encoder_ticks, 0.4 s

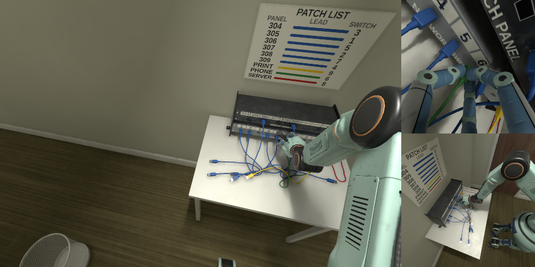R joints 9 45 112 -11 -40 68, 616 -76 84, 81 -2 -58, 24 -90 37, 5, tips 0 -13 146, 3 3 143, -11 9 147. Torso joints 266. Base. Camera 45 226 758, 61 13 -78, 21 -98 0
2150,2558,3323,1924,1592,2825,5,0,-13,146,3,3,143,-11,9,147,266,0,0,2048

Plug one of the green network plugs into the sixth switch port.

2151,2552,3337,1921,1587,2824,20,0,-20,146,17,10,146,-17,10,146,266,0,0,2048
